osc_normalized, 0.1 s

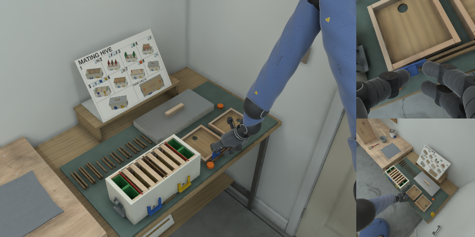R 163 -829 97, 7 -47 -88, -97 17 -17, 16, tips 0 -20 176, 15 19 178, -15 18 178. Base. Camera 818 -18 1189, -36 -65 -66, -87 49 -1

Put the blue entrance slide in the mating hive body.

[0.006, 0.001, -0.013, 0.015, 0.003, -0.005, 0.78, 0.000, 0.000, 0.000, 0.000, 0.000, 0.000, 0.000, 0.000, 0.000, 0.000, 0.000, 0.000]
